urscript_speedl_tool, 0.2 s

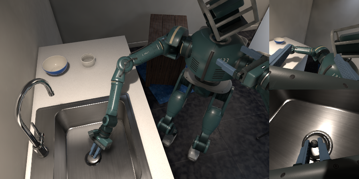R -220 1059 461, -44 72 -54, -76 2 65, 20. L 332 467 552, -53 7 85, 85 -3 53, 110. Camera 1835, 0 76 65, 100 0 0

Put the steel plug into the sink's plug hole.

speedl(in_tool([0.000, 0.010, 0.020, 0.00, 0.00, 0.00]), a=5) # right
rq_move(254) # right
speedl(in_tool([0.000, 0.000, 0.000, 0.00, 0.00, 0.00]), a=5) # left
rq_move(0) # left
